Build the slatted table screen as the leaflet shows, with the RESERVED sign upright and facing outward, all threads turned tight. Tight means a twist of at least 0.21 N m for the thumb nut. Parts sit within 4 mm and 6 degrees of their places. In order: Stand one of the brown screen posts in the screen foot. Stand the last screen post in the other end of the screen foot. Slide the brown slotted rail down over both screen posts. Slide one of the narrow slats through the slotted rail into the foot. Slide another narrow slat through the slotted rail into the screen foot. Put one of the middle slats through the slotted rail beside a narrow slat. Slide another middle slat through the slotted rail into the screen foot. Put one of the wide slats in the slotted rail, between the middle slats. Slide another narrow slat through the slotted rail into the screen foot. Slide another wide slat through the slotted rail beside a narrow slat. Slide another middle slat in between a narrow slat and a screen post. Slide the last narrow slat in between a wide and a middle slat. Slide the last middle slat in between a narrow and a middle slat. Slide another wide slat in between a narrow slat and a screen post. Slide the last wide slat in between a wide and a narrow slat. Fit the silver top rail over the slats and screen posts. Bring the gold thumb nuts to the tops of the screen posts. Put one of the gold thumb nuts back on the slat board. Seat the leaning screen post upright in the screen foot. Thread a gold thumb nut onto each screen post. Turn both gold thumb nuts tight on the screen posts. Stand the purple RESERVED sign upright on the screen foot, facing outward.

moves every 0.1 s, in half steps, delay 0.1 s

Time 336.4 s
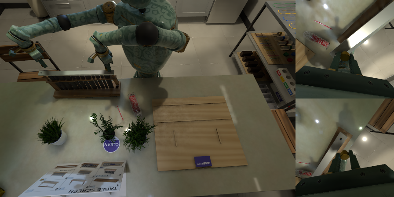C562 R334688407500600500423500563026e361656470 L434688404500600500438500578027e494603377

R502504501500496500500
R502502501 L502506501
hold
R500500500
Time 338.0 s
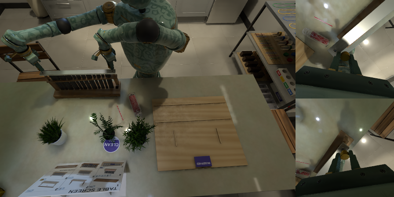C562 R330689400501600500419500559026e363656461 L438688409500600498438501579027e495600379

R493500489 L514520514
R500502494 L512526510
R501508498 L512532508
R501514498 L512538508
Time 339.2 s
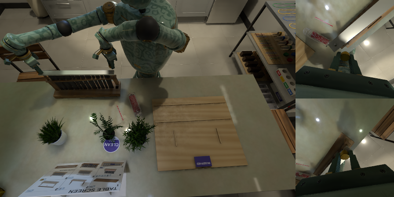C562 R328692397500600500419500559026e365657457 L439689410499600496438503579027e495599381

R502490501e503490500 L502490501e501496496
R502474501e507474498 L502474501e504490493
R503456503e511460496 L502458501499500502500e508480491
R503444503499500502500e514452493 L502448501e511472493
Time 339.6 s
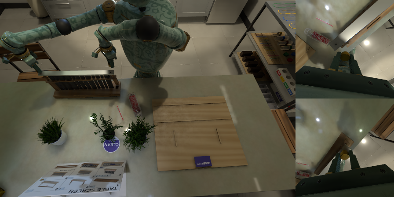C562 R328689398500600500419500559026e366654456 L438685410499600496438503579027e495598380

R502448501e515450492 L502450501e507468498
R500456500e516452490 L502456501e504468498
R500458500e518452489 L500458500e504468501
R500458500e518452489 L500456500e506468500
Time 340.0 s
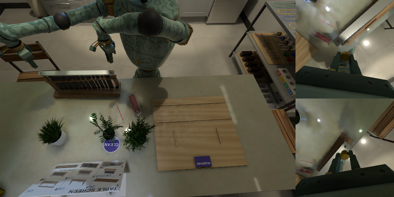C562 R328678398500600500419500559026e369644455 L439675410499600496438503579027e497592379

R501460498e519452487 L500458500e504470498
R502470501e519458487 L501470498e500474497
R500486500 L501486498e498490496
R500498500500500500500
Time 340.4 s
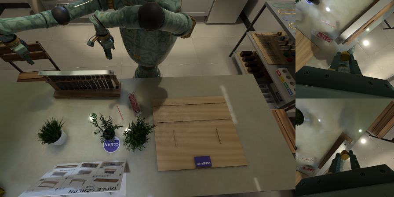C562 R328670398500600500419500559026e373634452 L439667410499600496438503579027e497585379

hold
hold
hold
L515506494501500498500
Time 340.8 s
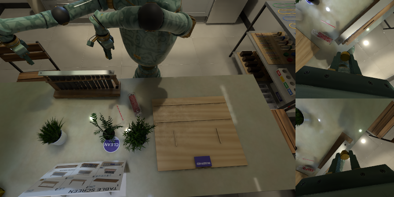C562 R328671397500600500419500559026e373633452 L438667409499600496438503579027e497585378

L530516483501502498500
L556530468
L577540455501504498500
L591548448501506498500
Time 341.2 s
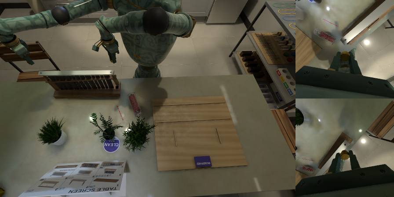C562 R328671397500600500419500559026e373633452 L447672405499600496439503579027e502586374

L596552445503506497500
L598554446503504497500
L598554446501504498500
L597554444501504498500
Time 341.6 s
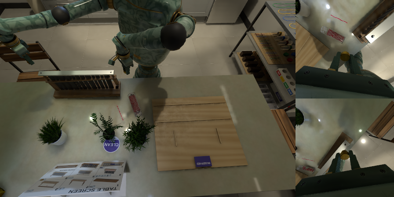C562 R328671397500600500419500559026e373633452 L466683393500600498443502582027e518591362

L596558445501504498500
L591564448501506498500e594560467
L585570452500506497500e604590467
L584576453501504496500e613610478
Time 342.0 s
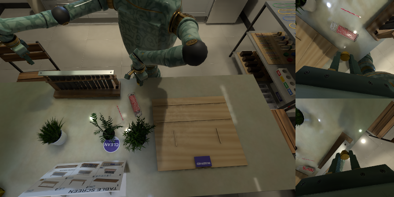C562 R328671397500600500419500559026e373633452 L486697381501600500446501584027e538602353

L584580450500504497500e615608495
L584582450500504497500e613598512
L583580452500504497500
L583580452501504498500e586560531
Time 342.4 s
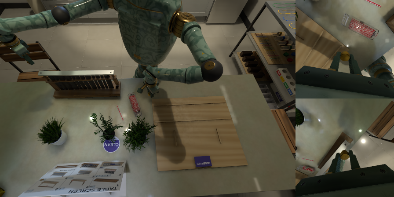C562 R329671397500600500419500559026e373633452 L504714371502600501449500586027e562625351

L583580452501504498500e578552535
L580580455498504499500e558540531
L575584458498504499500
L556586468
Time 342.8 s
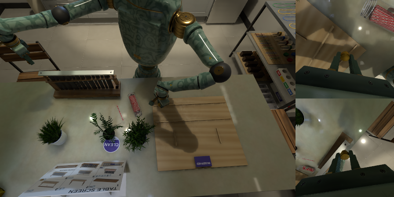C562 R329671397500600500419500559026e373633452 L520732361503600502452500587027e578635358

L537584479500500500500
L516566490
L505546497
L500530500
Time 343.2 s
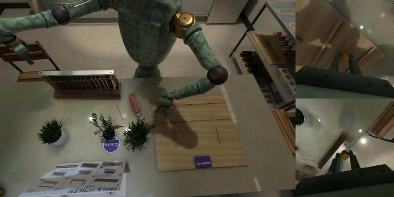C562 R328671397500600500419500559026e373633452 L527748356503600502452500588027e578642359

L499518502
L499510502
L500504500
hold
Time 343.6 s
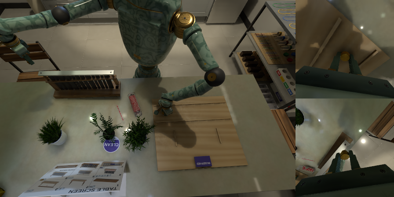C562 R328671397500600500419500559026e373633452 L527752356503600502452500588027e576645359

hold
hold
L500500500500500500524
hold
hold
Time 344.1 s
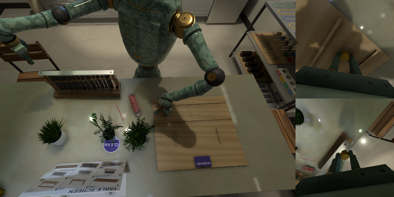C562 R328671397500600500419500559026e373633452 L527752356503600502452500588041e576645359

hold
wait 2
L500488500
L500470500
L492452506500502503500
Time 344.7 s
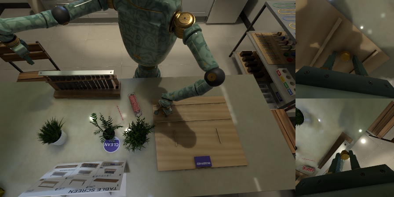C562 R328671397500600500419500559026e373633452 L527751356503600502452500588051e576645359

L479438516501504508500
L453434534503508518500e522470505
L425444554505512531500
L402454569506516539500
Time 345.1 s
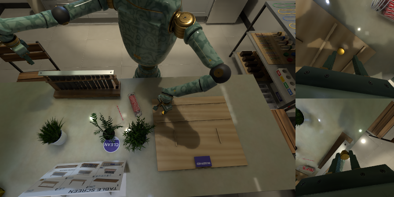C562 R328671397500600500419500559026e373633452 L522739360496600503455496589051e581639360

L393458577505516544500
L390458580504518545500
L390458580502518547500
L390456580502516547500
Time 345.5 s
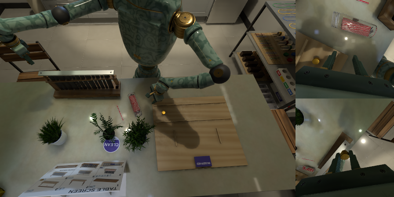C562 R328671397500600500419500559026e373633452 L501730375468595508469482593051e580641360

L389454582501516548500e465542494
L389454582498516548500
L392454581498514548500
L393460577497512544500
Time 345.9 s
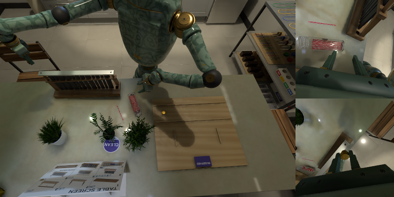C562 R328671397500600500419500559026e373633452 L478721392441579514488475596051e573650359

L397476570497508534500
L411496553499504523500
L429514534e439550514
L456518518499500504500e457528508
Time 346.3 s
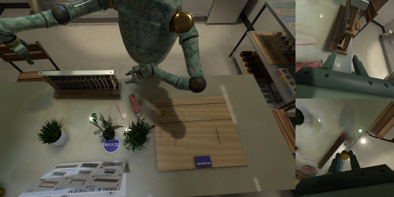C562 R328671398500600500419500559026e373633452 L456716406424563517501475597051e560666362

L481512507
hold
hold
hold
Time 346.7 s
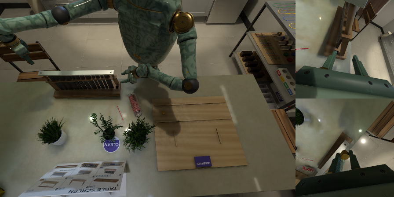C562 R328671397500600500419500559026e373633452 L450718408423562517501475597051e554670363

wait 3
L502500501
hold
L502500501
hold
hold
L496502499500502500500
L488504498501504498500
L476510498503506497500
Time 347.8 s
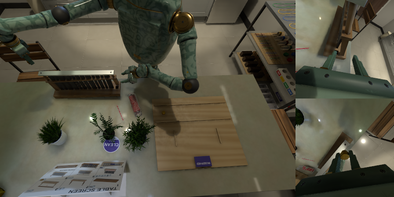C562 R328671397500600500419500559026e373633452 L450719408423562517502475597051e554670363

L466514497505508497500
L463520500505508497500
L466522503503506497500
L468522507
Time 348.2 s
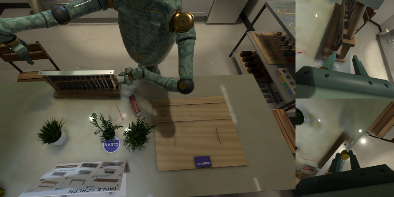C562 R328671397500600500419500559026e373633452 L444722408426563523506472596051e546668361

L474522509
L481518507
L488510505
L495504503
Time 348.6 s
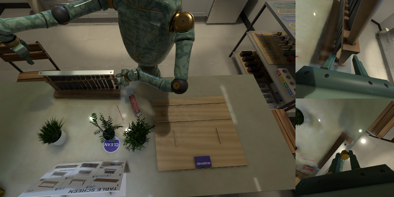C562 R328671398500600500419500559026e373633452 L438727409426563524507472596051e539670362

hold
hold
L502498501500500500460
L502500501500500500460
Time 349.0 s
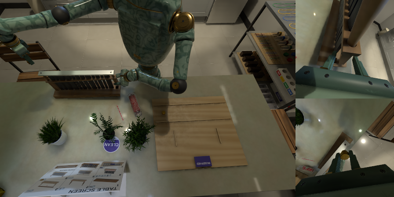C562 R328671397500600500419500559026e373633452 L437727410426563524507472596051e538671363

L501500498500500500467
hold
hold
hold
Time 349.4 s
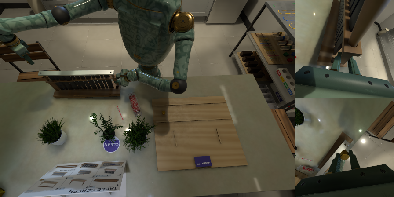C562 R328671398500600500419500559026e373633452 L437727410426563524507471595022e538671363

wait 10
L502498501
hold
L502496501
L501494498497500500500
L501492498492498501500
L501492496487494500500
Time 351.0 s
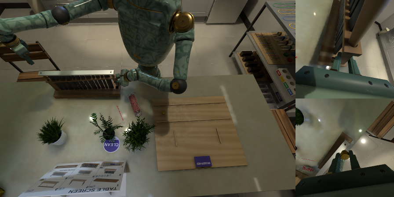C562 R328671397500600500419500559026e373633452 L437727409427564524507472596022e538671363

L501494496484492500500
L500494494482492500500
L502494494482492500500
L502494494482492500500
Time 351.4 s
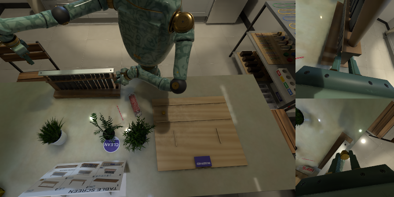C562 R328671397500600500419500559026e373633452 L437726408427567513502482598021e538674365

L501498496482494500500e492512509
L501498496483494499500
L501496496486494498500
L503496497490496499500
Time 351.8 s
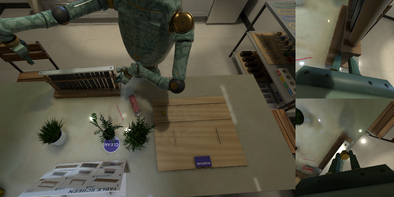C562 R328671397500600500419500559026e373633452 L437726407427568501497496600021e537676367

L501498498493498502500
hold
hold
hold
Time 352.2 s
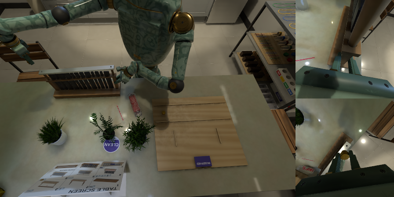C562 R328671397500600500419500559026e373633452 L437726406427568496495501600021e537678368

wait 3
L499498502
hold
L502500501
L502502501
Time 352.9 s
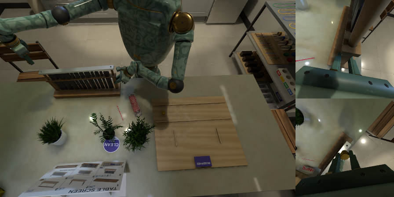C562 R328671397500600500419500559026e373633452 L437726406427568496495501600021e536678368

L502506501
L502508501
L502506501
L502504501
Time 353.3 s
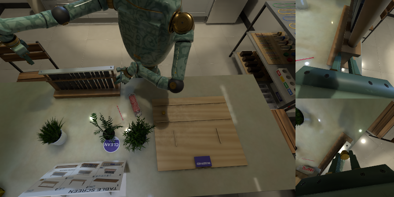C562 R328671397500600500419500559026e373633452 L437728406427568496495501600021e537679369

hold
hold
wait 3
L503502500
L502504501
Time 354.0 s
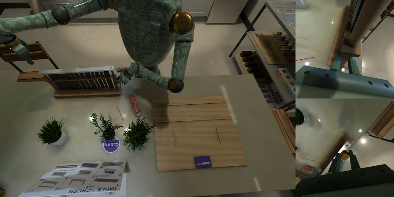C562 R328671397500600500419500559026e373633452 L437729406427568496495501600021e537679369

L502508501
L502512501
L502516501
L502514501
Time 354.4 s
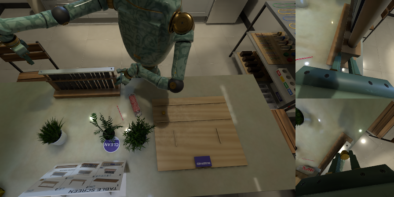C562 R328671397500600500419500559026e373633452 L437731406427568496495501600021e537680370

L503510503
L503504503
L502502501
hold
hold
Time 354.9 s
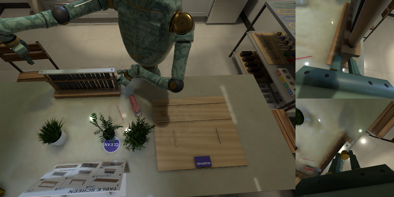C562 R328671397500600500419500559026e373633452 L437733406426568496495501600021e537681371

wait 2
R502502501501510498500 L502502501501500498524
R502504501500522494500
R504508501499542489500
R506512502500558484500 L503496500
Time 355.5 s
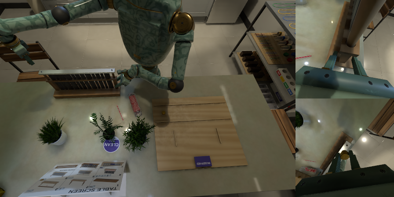C562 R329672398502600500424501565026e374633451 L437734407427568496495500600045e537681371

R507514501501566483500 L513488500
R508514499500572482500 L526476501
R507514501499574483500 L543460502e534482484
R504514501499574483500 L557450501501498498500e545476481
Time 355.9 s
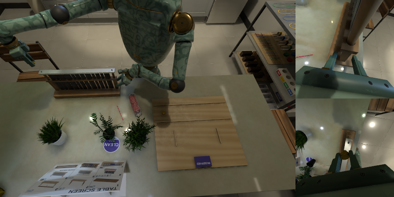C562 R330675397513599497463508593026e375631449 L440731407427568496495500600045e540680370

R506516500500572482500 L569456490508494494500e558470478
R506516500498574480500 L580470473513486488494e566464477
R504516498498574480500 L593492453521476478500e575454477
R503514500498574480500 L603508438527470471500e579444478
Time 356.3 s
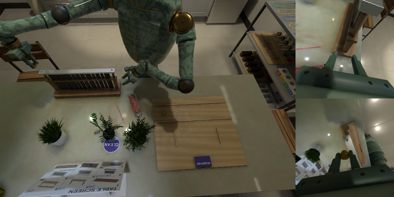C562 R331679397521597487518510598026e372635453 L454723404430572496490496599041e551674365

R504514498500574482500 L606516430528464466500e578438482
R503516500500572482500 L609518427528460464500e572438490
R503518500499560483500 L610518426525458464500e566438496
R502524501499546486500 L611518424523458464500e561440499
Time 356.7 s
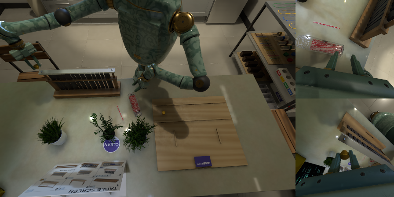C562 R332682397522594474567505574026e370643462 L476725390449586497463481591039e568661362

R500526500499528492500 L610516426520456464500
R500524500500512497500 L613516425517454462500
R500514500500504500500 L613516425514454462500
R500506500 L610516428510454464500
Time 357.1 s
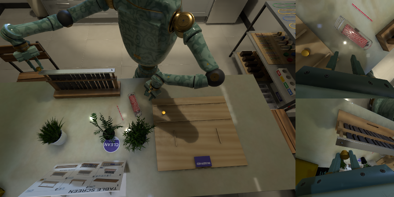C562 R332688397521593469583500556026e369648466 L499729374474597498432483571039e581650363

L605518429507458467500
L593520437504468474500
L568522453501480483500
L542522472
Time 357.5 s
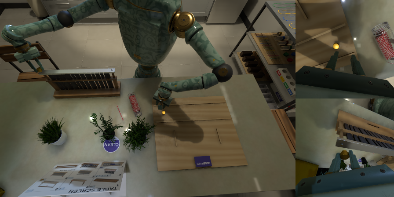C562 R332689397521593469583500555026e369648466 L518732361495600500413495549039e587645365

L520516488500498497500
hold
hold
hold
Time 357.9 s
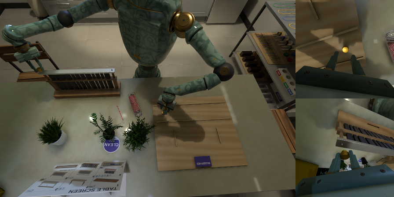C562 R332689397521593469583500555026e369648466 L526736356500600500410500544039e588645366

hold
R499500504498500499500 L499510502
R494504508 L497524500
R490506512497500497500 L498542499500498500500
R488506514496500499500 L498554499
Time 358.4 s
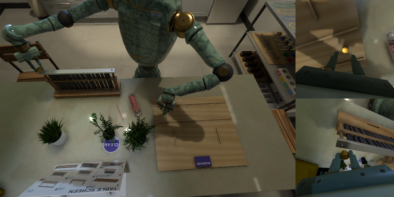C562 R331689397522592468583500555026e369648466 L526739356500600500410500544039e587646366

R490506512496500499500 L500554500e478522492
R495508506 L502542501
R497510503 L500526500
R499514502 L502516501500500500461
